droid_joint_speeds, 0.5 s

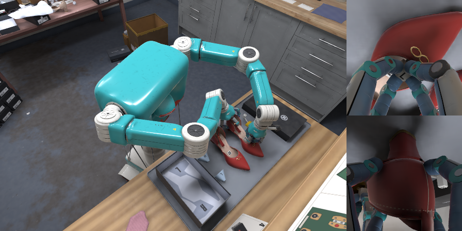R joints 101 7 -86 91 59 -69 49, 418 161 77, 49 27 -83, 30 84 45, 64, tips 0 -40 123, 36 0 123, 0 38 123, -29 0 123. L joints 91 36 -84 76 -85 80 39, 537 122 59, 1 1 -100, 95 -32 1, 8, tips 0 10 122, 10 0 123, 0 -11 123, -10 0 123. Torso joints 371. Base. Camera 463 -510 925, -31 51 -80, 86 52 0

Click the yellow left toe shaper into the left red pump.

[0.01, -0.02, 0.01, 0.01, -0.01, -0.02, 0.03, 0.64, 0.000, 0.000, 0.000, 0.000, 0.000, 0.000, -0.002, 0.000, 0.000, 0.000, 0.000, 0.000, 0.00, -0.05, 0.00, -0.10, 0.00, 0.00, -0.06, 1.00, 0.000, -0.002, -0.003, -0.002, 0.002, -0.003, 0.000, 0.000, 0.000, 0.002, 0.002, -0.003, 0.000, 0.000, 0.000, 0.000]
